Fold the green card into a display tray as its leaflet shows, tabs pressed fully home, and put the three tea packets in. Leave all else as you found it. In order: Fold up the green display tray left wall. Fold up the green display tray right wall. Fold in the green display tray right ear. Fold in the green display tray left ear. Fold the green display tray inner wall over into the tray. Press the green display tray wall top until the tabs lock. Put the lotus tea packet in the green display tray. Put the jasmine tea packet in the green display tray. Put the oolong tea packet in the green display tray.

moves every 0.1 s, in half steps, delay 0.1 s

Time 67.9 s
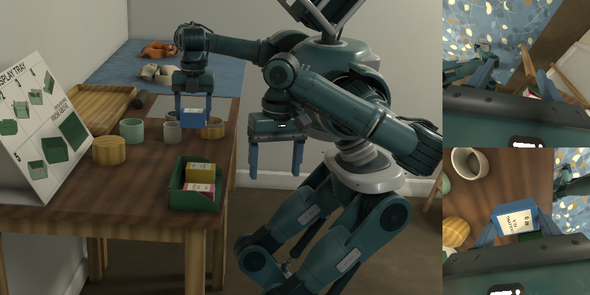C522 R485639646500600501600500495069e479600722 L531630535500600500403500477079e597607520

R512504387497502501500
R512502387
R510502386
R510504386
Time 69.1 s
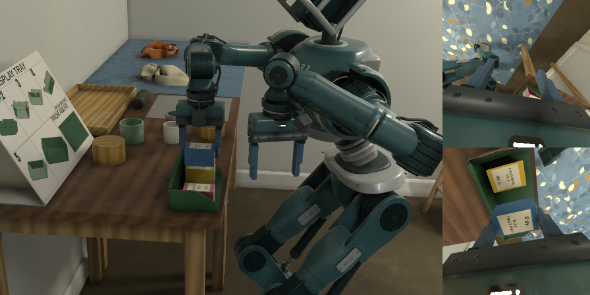C522 R492640589500600500600500493069e491597663 L531630535500600500403500477079e597607520

hold
hold
R504530500
R506560500
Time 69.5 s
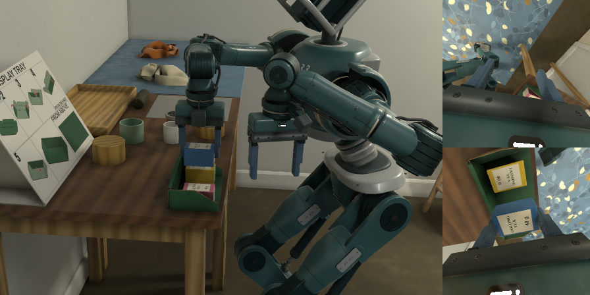C522 R492641589500600500600500493069e491597663 L531630535500600500403500477079e597607520

R506576500
R504572501
R502560501
R500542500
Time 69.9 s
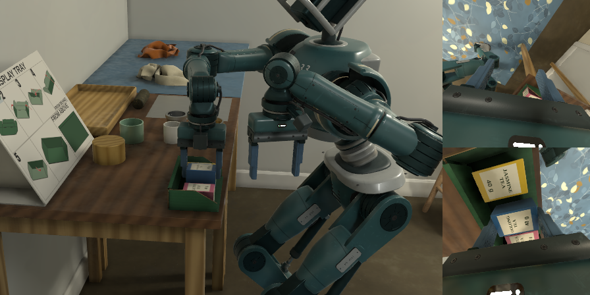C522 R493656589500600500600500493069e490604664 L531630535500600500403500477079e597607520

R500522500
hold
hold
R500502500500500500510
hold
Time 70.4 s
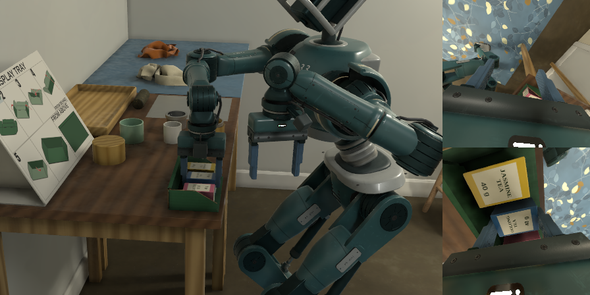C522 R493660589500600500600500493069e489607664 L531630535500600500403500477079e597607520

hold
hold
R500494500
R498470499
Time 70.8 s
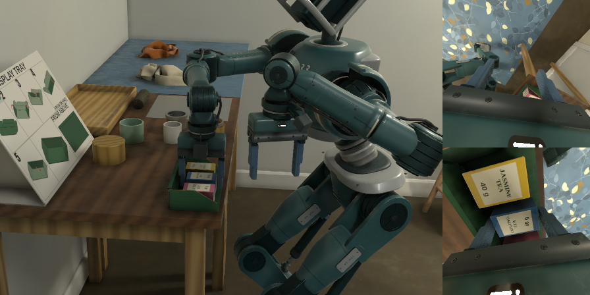C522 R493660589500600500600500493079e489607664 L531630535500600500403500477079e597607520

R498442499
R500418500
R502406507
R503410527
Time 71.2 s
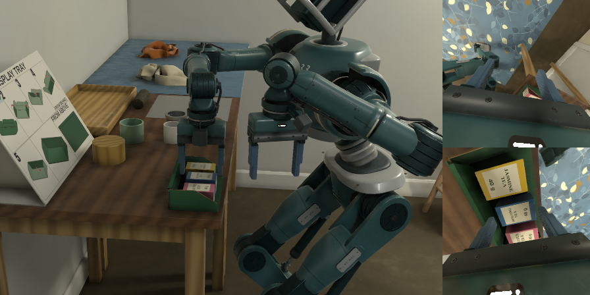C522 R493650589500600500600500493079e490602664 L531630535500600500403500477079e597607520

R502422550
R503446574
R506466590
R509480600
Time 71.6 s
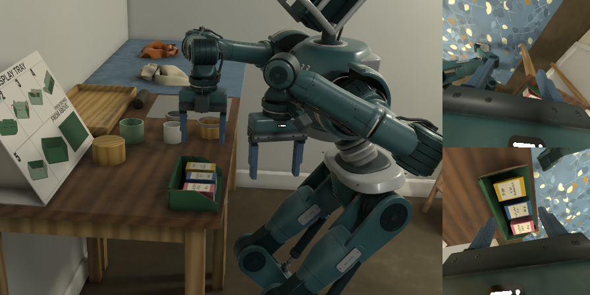C522 R493633598500600500600500493079e487593672 L531630535500600501403500477079e597607520

R509484600e474478595
R507488597e481474593
R507488593
R508490580
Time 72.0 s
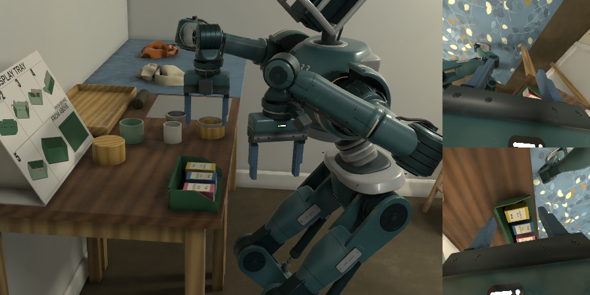C522 R495630619499600499600501493079e481590692 L531630535500600501403500477079e597607520

R505492564
R503496537
R501500513501500498500
hold
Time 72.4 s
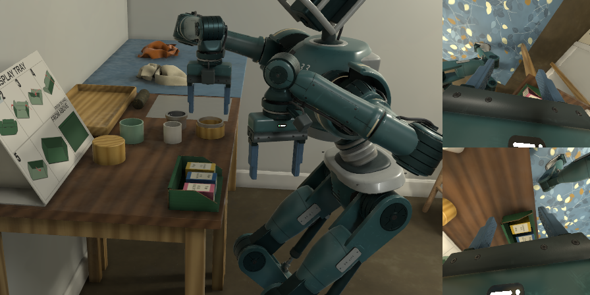C522 R496628632499600500600501493079e479589704 L531630535500600500403500477079e597607520

hold
hold
hold
hold
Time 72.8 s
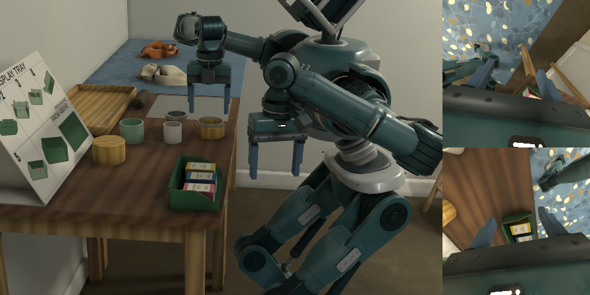C522 R496628632500600500600500493079e479589704 L531630535500600500403500477079e597607520

hold
hold
hold
hold
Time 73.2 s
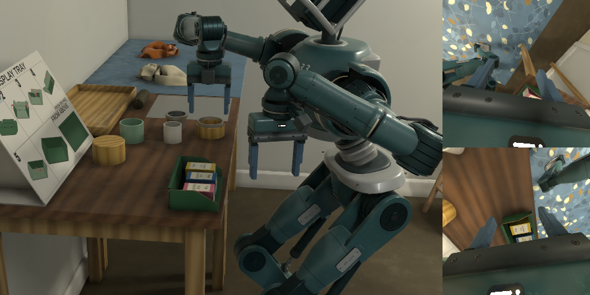C522 R496628632500600500600500493079e479589704 L531630535500600500403500477079e597607520

done
